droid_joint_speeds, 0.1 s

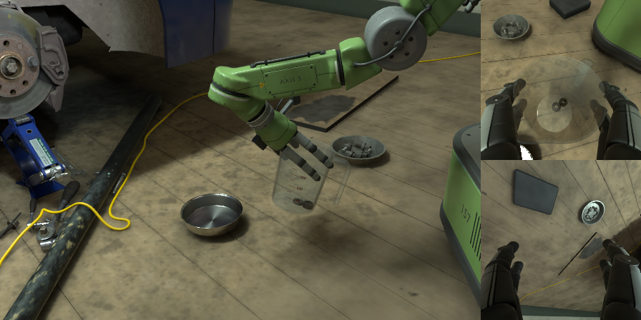R joints -33 -1 44 91 115 154 59, 468 58 438, 26 17 -95, -2 98 18, 126, tips 18 -74 147, 18 74 147, -18 74 147, -18 -74 147. L joints 88 24 1 54 83 -152 11, 168 524 186, 29 -57 -77, -85 -53 7, 116, tips 18 68 148, 18 -64 149, -18 -65 149, -18 58 151. Torso joints 174. Camera -793 556 698, 88 10 -47, 9 -99 -5

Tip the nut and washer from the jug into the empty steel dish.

[0.00, 0.00, 0.00, 0.00, 0.00, 0.00, 0.00, 0.00, 0.000, 0.000, 0.000, 0.000, 0.000, 0.000, 0.000, 0.000, 0.000, 0.000, 0.000, 0.000, -0.04, 0.52, -0.05, -0.20, -0.68, 0.34, -0.10, 0.20, -0.001, -0.012, 0.000, 0.000, 0.020, 0.000, 0.000, 0.020, 0.000, 0.000, -0.022, -0.009, 0.000]
